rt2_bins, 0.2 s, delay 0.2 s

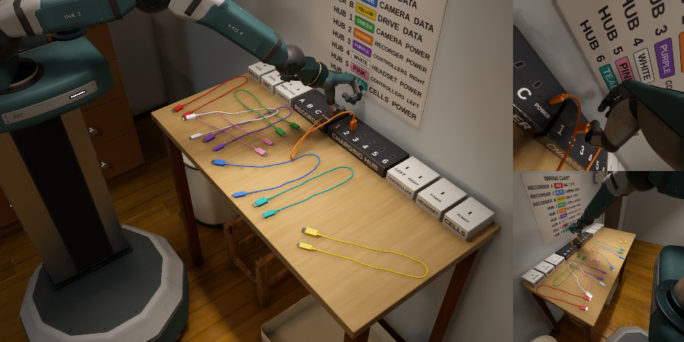R 392 716 92, 39 17 -91, 4 98 20, 11, tips 18 29 107, 18 66 107, 6 44 72. Base. Camera 1170 -73 897, -62 39 -68, 57 82 -5

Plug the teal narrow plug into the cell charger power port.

0 126 93 128 125 124 126 224 128 128 128 128 128 128 128 128 128 128 128 128
